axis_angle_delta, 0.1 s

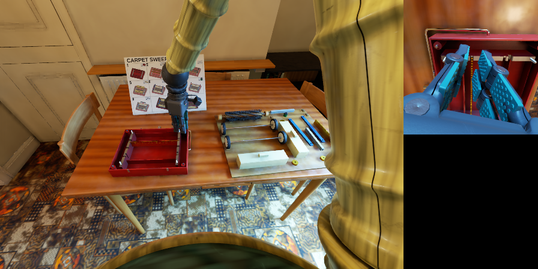R 662 -4 901, 0 1 -100, -92 38 0, 17. Base. Head -8 44. Camera 132 -13 1371, 71 -10 -70, -15 -99 0

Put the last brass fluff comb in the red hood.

position: -0.5 -5.3 -0.1; rotation: -0.10 0.02 -1.00 5.0
base: 0.0 0.0 0.0
